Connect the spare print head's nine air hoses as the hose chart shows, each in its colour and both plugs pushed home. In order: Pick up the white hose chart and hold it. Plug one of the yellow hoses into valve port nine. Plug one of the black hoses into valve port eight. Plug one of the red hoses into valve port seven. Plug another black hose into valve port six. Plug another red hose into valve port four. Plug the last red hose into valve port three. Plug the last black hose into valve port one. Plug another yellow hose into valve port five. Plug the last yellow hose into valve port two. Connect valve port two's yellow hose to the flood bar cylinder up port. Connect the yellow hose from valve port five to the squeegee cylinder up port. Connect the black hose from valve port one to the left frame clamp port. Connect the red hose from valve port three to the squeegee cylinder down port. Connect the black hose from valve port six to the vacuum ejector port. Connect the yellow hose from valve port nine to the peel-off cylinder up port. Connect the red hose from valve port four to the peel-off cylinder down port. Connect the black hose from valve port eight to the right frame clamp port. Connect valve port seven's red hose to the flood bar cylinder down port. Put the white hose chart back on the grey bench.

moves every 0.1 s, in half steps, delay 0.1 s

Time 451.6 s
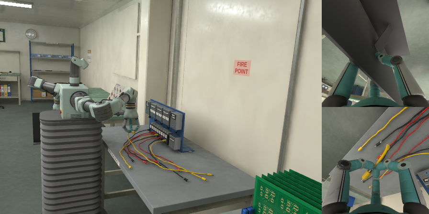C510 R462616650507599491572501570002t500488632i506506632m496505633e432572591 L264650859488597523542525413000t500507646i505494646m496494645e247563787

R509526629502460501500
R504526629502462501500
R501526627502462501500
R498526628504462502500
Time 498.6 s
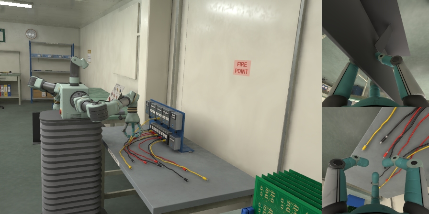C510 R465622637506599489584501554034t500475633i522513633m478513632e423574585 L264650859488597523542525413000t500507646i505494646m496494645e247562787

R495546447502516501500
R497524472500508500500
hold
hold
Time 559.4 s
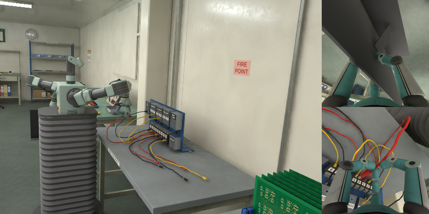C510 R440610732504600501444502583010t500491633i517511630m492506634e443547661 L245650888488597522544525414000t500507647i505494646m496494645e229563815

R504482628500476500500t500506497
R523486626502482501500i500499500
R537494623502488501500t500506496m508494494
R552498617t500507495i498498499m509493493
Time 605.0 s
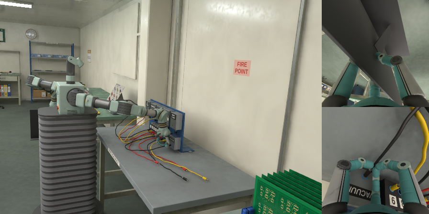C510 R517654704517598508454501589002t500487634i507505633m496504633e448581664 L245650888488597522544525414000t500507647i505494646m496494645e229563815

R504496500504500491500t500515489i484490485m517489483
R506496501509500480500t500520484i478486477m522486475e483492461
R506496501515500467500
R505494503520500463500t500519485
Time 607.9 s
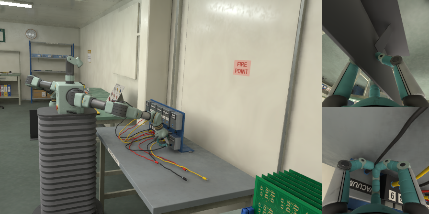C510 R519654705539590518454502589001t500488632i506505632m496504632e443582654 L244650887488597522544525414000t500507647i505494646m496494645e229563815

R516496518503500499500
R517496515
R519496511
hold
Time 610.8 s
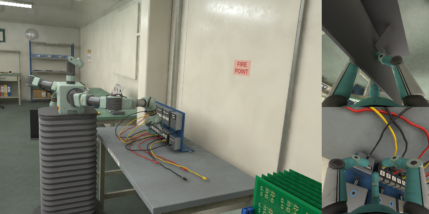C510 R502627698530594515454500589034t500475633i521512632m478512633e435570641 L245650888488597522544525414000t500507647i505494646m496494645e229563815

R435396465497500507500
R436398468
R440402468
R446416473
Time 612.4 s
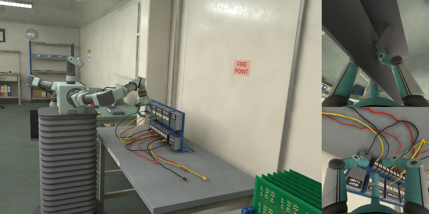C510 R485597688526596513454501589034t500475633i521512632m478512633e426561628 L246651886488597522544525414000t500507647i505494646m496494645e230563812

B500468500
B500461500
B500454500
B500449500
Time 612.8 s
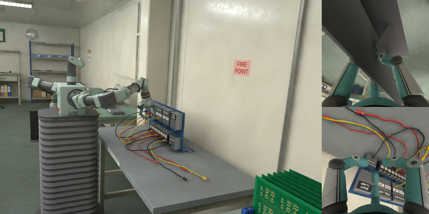C510 R491598674526596513454500589034t500475633i521512632m478512633e431562617 L252650872488597522544526414000t500507647i505494646m496494645e234563802

B500444500
B499440500
B499436500
B500434499
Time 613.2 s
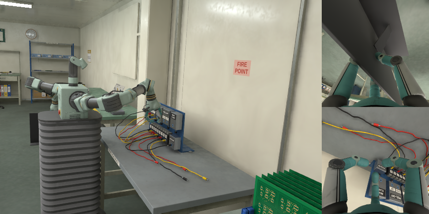C510 R501598652526596513454500589034t500475633i521512632m478512633e441561596 L262650850488597522544525414000t500507647i505494646m496494645e245563780

B500432499
B500432500
B500433500
B500435500
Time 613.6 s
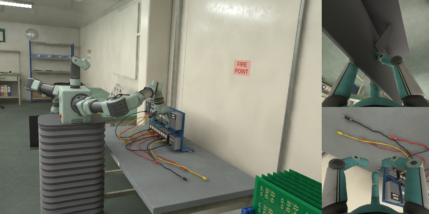C510 R515598621526596513454500589034t500475633i521512632m478512633e456561562 L276650820488597522544525414000t500507647i505494646m496494645e260563747

B500438500
B500442500
B500446500
B500451500
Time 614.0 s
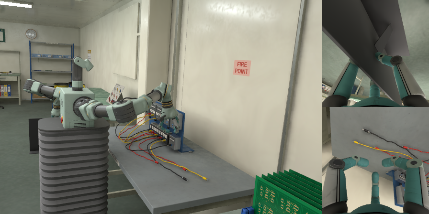C510 R525598600526596513454500589034t500475633i521512632m478512633e464561544 L286649799488597523543526414000t500507647i505494646m496494645e268563729

B500458500
B499465500
B499472500
B500480500
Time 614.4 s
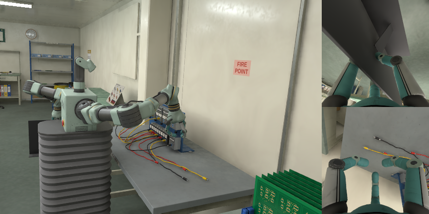C510 R532598584526596513454500589034t500475633i521512632m478512633e472561527 L293649783488597523543526414000t500507647i505494646m496494645e276563712

B500489500
hold
hold
hold
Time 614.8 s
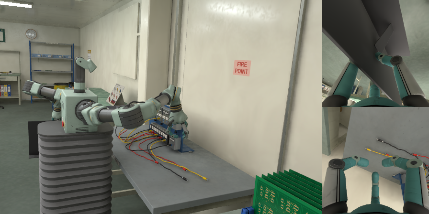C510 R534598580526596513454500589034t500475633i521512632m478512633e474561522 L295649779488597522543526414000t500507647i505494646m496494645e278563707

hold
hold
hold
hold
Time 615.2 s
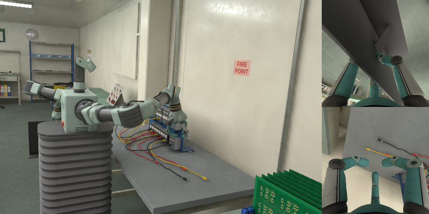C510 R534598581526596513454500589034t500475633i521512632m478512633e474561522 L295650780488597522543526414000t500507647i505494646m496494645e278563707

hold
hold
R507506503500510500500
R518516508499522502500
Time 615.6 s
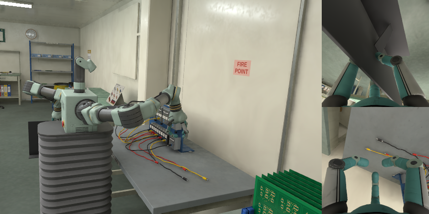C510 R534598581526596513455500589034t500475633i521512632m478512633e474561522 L295650780488597522543525414000t500507647i505494646m496494645e278563707

R528528515498532504500
R535534519497540505500
R538536522499544506500
R538536522500546504500
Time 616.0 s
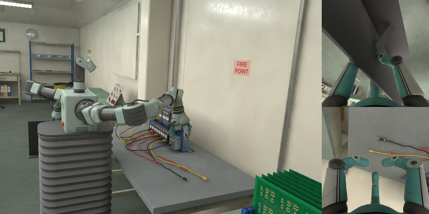C510 R539603584525596507473500596034t500475633i521512632m478512633e478560526 L295650780488597522543525414000t500507647i505494646m496494645e278563707

R538536522500544504500
R538534522500544504500
R538536522500544504500
R538536522500546504500
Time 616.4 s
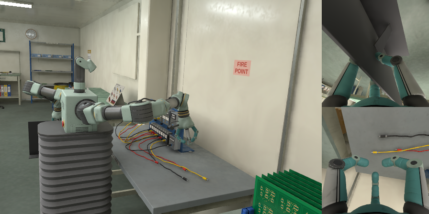C510 R545609588523597500499500600034t500475633i521512632m478512633e485559534 L295650780488597522543525414000t500507647i505494646m496494645e278563707

R538536522500546504500
R540536523502546505500
R540536523503546503500
R538536522503544503500
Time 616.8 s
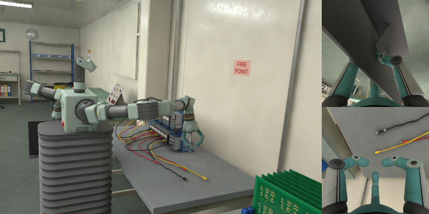C510 R552616593519598495527500596034t500475633i521512632m478512633e491559544 L295650780488597522543525414000t500507647i505494646m496494645e278563707

R538536522503544503500 L500490496
R539536520503544503500
R541536521503546503500
R541536521503546503500
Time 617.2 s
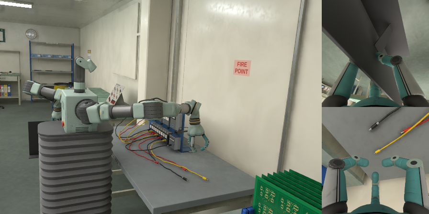C510 R559622597514599491551500586034t500475633i521512632m478512633e496560555 L295650780488597522543525414000t500507647i505494646m496494645e278563707

R538536522503546503500
R536534521505544504500
R534532518504538502500
R528526515504532502500
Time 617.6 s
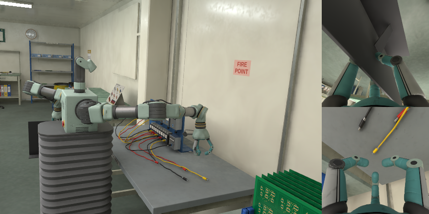C510 R565629601509599490572501569034t500475633i521512632m478512633e501564568 L295650780488597522543525414000t500507647i505494646m496494645e278563707

R518516508502520501500
hold
hold
hold
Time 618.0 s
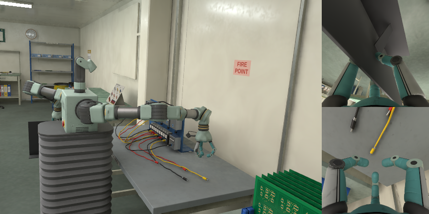C510 R568632603507599490580501560034t500475633i521512632m478512633e502567576 L295650780488597522543525414000t500507647i505494646m496494645e278563707

hold
R500518496
R501542498
R503572499501502498500e504534511
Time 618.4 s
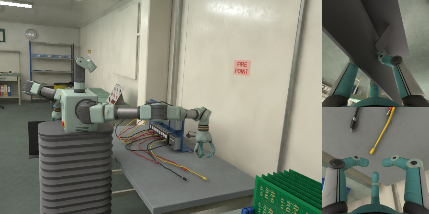C510 R568633603507599490580500560034t500475633i521512632m478512633e502567576 L295650780488597522544525414000t500507647i505494646m496494645e278563707

R502594501
R503606499
R501608498
R501592498
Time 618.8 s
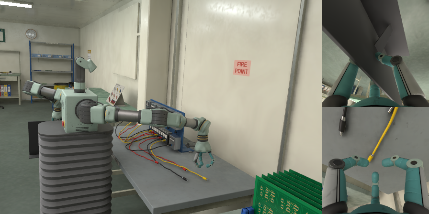C510 R569649604508599490580500559034t500475633i521512632m478512633e503575578 L295650780488597522543525414000t500507647i505494646m496494645e278563707

R499574497
R499554497
R499540497
R499522497
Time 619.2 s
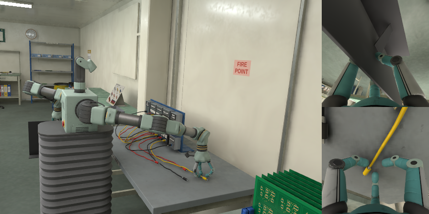C510 R569662604508599490580500559034t500475633i521512632m478512633e503584581 L295650780488597522543525414000t500507647i505494646m496494645e278563707

hold
Rt500505500i498500502m504498499
Ri498499502m505497499
Rt500504501
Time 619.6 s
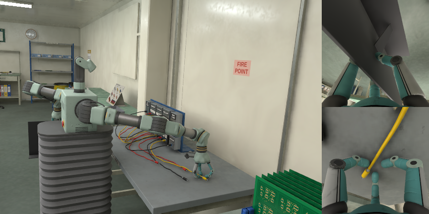C510 R569663604508599491580499559029t500478632i519511630m480512633e503585582 L294650780488597522544525414000t500507647i505494646m496494645e278563707

Rt500503500i498499502m504498500
Rt500502501m504498501
Rt500503501i498499503
R499508493t500503501m504498500
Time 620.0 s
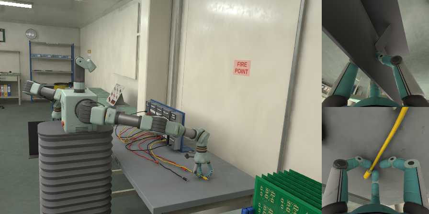C510 R569663604508599491580499559020t500482632i516510630m485509633e503585582 L295650780488597522544525414000t500507647i505494646m496494645e278563707

Rt500503501i498499503m505497500
Rt500503501i498498502m505497500
Rt500503501i498498502m505497500
Rt500504501i498498502m505497500
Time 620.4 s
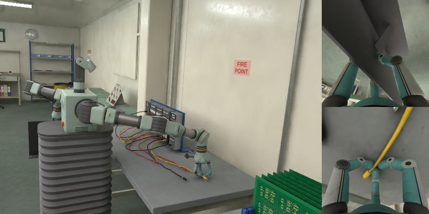C510 R569663604508599491580499559011t500486632i513508631m490506633e503585582 L295650780488597522544525414000t500507647i505494646m496494645e278563707

Ri497498501m505497499
Rt500499500i497498501m505496499
Ri500500501m506496499
Rt500502499i498499499m504497497
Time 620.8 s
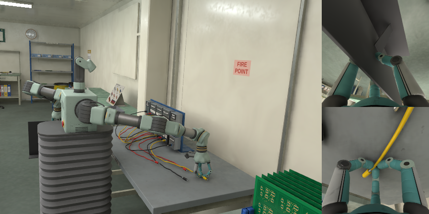C510 R569663604508599491580499559008t500486633i512506632m492505634e503585582 L295650780488597522544525414000t500507647i505494646m496494645e278563707

Rt500507497i495497497m507496494
Rt500510495i491495494m510494491
Rt500509495i491495494m510493491
hold
